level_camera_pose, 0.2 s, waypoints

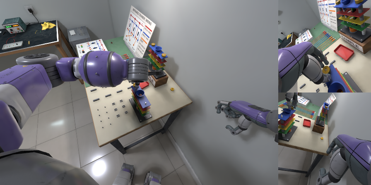R 320 403 152, -17 98 -3, -16 0 99, 30, tips 16 16 107, 16 78 108, 6 44 74, -10 40 66. L -21 434 361, 1 100 1, 31 0 -95, 26, tips 15 -26 125, 24 -67 126, 6 -67 126, -10 -40 66. Base. Camera 605, 0 82 58, 100 0 0
R580601288483598497484500599030t500500500i500500500m500500500r500500500 L495608340501600501531500405026t500500500i500500500m500500500r500500500 B500500500

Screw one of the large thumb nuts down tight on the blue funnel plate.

R580601288483598498484500599030t499500500m500500499 L495609340500600500532500405026t501500500i500501500m500501500r500500498
